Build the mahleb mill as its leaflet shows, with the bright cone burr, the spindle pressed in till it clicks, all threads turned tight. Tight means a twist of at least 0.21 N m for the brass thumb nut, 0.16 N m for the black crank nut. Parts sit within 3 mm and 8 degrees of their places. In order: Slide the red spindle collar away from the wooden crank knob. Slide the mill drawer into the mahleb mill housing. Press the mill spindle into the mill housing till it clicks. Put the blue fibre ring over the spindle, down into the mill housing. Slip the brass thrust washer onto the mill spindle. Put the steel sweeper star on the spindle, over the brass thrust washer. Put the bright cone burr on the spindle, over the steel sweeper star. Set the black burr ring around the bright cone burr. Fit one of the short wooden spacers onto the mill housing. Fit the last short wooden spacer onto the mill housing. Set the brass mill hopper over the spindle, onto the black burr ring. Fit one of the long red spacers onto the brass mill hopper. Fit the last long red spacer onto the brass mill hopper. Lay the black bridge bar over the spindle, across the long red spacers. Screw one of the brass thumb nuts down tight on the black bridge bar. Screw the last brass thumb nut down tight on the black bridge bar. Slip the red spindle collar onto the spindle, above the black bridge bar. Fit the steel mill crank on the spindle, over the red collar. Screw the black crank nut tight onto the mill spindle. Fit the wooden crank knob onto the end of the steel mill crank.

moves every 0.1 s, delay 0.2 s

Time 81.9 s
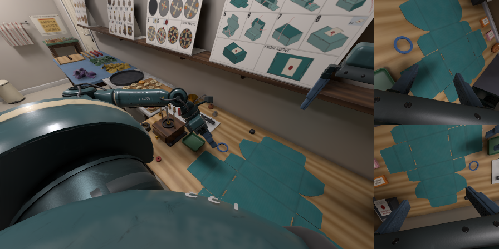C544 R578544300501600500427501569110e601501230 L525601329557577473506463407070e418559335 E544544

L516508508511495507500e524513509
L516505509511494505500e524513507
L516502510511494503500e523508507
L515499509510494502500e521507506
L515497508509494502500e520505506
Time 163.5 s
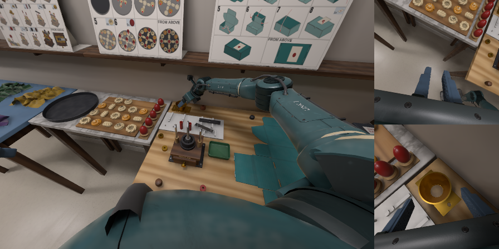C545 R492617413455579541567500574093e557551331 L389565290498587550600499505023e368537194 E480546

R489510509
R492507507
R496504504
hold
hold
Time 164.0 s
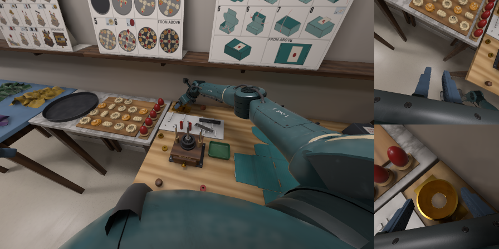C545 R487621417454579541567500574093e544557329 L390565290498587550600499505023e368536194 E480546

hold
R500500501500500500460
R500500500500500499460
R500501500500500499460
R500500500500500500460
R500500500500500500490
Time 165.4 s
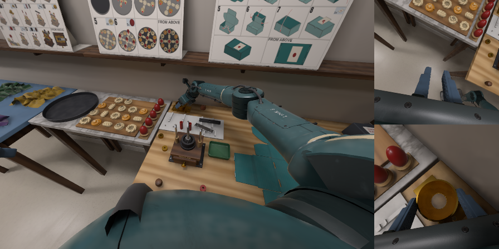C545 R487622417455579541567499574077e545556330 L389565290498587550600499505023e368537194 E480546

R503482476
R504484467
R505481460500499501500e540467498
R505477456
R505472456
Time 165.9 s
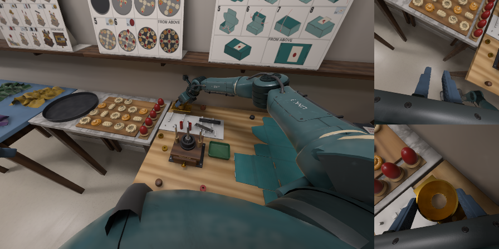C545 R488612406456579542567498574077e564543330 L389565290498587550600499505023e368536194 E480546

R504468458
R504465460
R504464461499500501500
R504464462
R504464463e520481487
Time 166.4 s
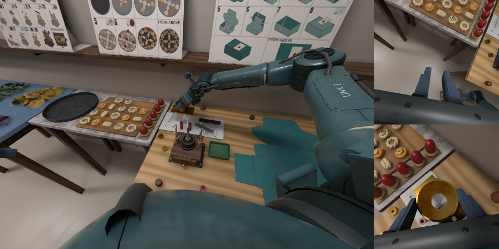C545 R491597383455579542567499574077e580529325 L389565290498587550600499505023e368536194 E480546

R504463463
R504463462500499500500
R504463462
R504464462
R504465461e514485486
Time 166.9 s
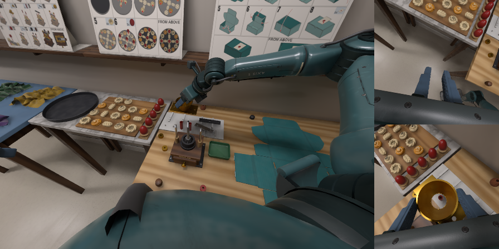C545 R494578362455579541567500575077e591520318 L389565290498587550600499505023e368536194 E480546

R504470460e512487487
R505482457e511492489
R505494458e509497492
R504500466e506499495
R503502477e504500497
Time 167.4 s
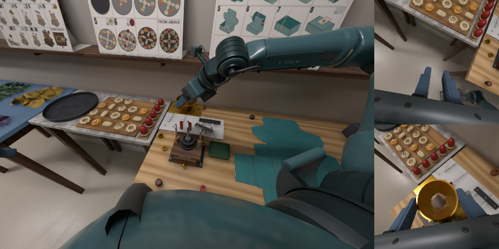C545 R497565340455579541567499575077e597515312 L390565290498587550600499505023e368537194 E480546

R501501489e502500499
Re501500500
R500499500
hold
R500501500
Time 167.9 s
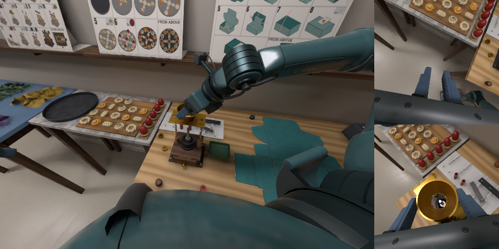C545 R498566332455579541566499575077e598515311 L389565290498587550600499505023e368536194 E480546

R500510500
R501518500500501501500
R501521501
R501519501500501500500
R500516500e496503504
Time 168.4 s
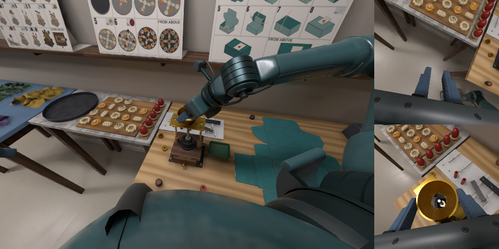C545 R498573332454579541567500574077e597519312 L389565290498587550600499505023e368536194 E480546

R500512499
R500506499
hold
hold
R500507500
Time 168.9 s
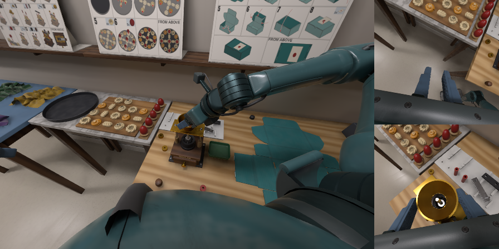C545 R498578332455579542568500574077e596520314 L389565290498587550600499505023e368536194 E480546

R500515500
R500522500
R500525500
R501525499e496510505
R501522499
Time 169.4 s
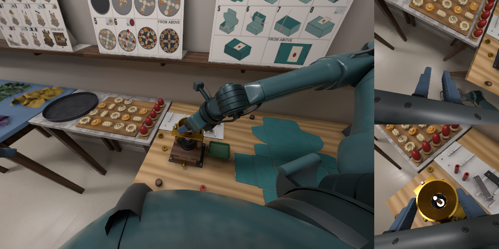C545 R498587332455579542568500574077e595525316 L389565290498587550600499505023e368536194 E480546

R500516499
R500512500
R500506500
hold
hold
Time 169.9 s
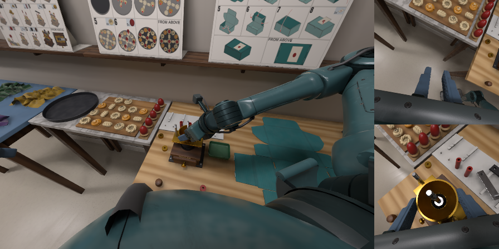C545 R498596332455579542568500574077e594529318 L389565290498587550600499505023e368536194 E480546

R500499500500500500512
R500498500
R503492497
R506483494
R506471495
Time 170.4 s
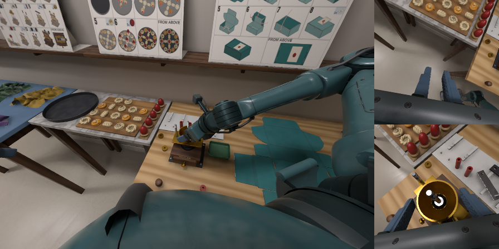C545 R498594332455579542568500574089e594528317 L389565290498587550600499505023e368536194 E480546

R502461498500500501460e509482489
R500456504500498500460e507477488
R499455511500496499460
R498466524499492498460
R497482534498488498464
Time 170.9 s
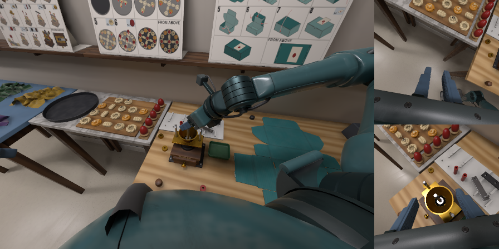C545 R500574333454579541565499576064e599519311 L389565290498587550600499505023e368536194 E480546

R496505539498487497500
R497525538498488497500
R497535536498488497500
R498536536499488497500e484511515
R498539533499488497500e481512516
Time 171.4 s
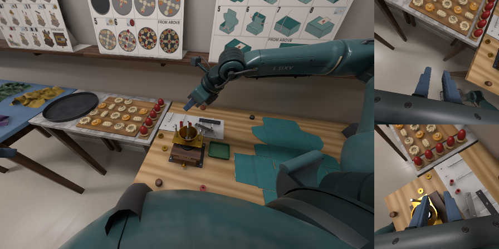C545 R498578352451583526547500588028e596522315 L389565290498587550600499505023e368536194 E480546

R499542529499488497500e482516515
R499544524500489497500e481520515
R499542518500490498500e484520512
R499534512500491498500
R500524508500494498500
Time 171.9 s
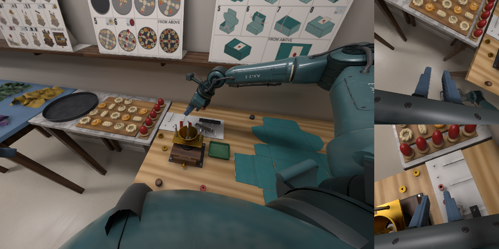C545 R497599366450586514528500596028e586530323 L389565290498587550600499505023e368537194 E480546

R500512504500497499500
hold
R500500500
R500500500
R499501500
R495508500
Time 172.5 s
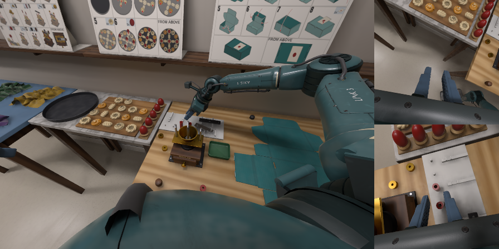C545 R497606369451586511522500598028e583534324 L389565290498587550600499505023e368537194 E480546

R490515501
R488520502
R488520502
R489519502
R490517502
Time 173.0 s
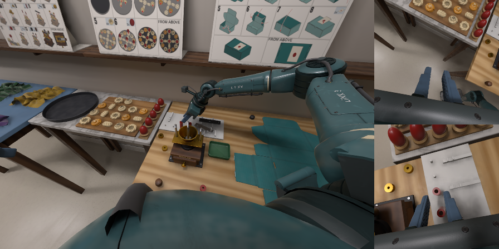C545 R492613369451586511522500598028e578538327 L389565290498587550600499505023e368537194 E480546

R492514501
R494510501
R496506501
R499502501
hold
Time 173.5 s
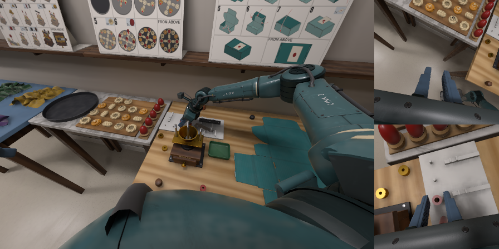C545 R488620370451586511522500598028e573541328 L389565290498587550600499505023e368537194 E480546

hold
R500500500500500500472
hold
hold
hold
hold
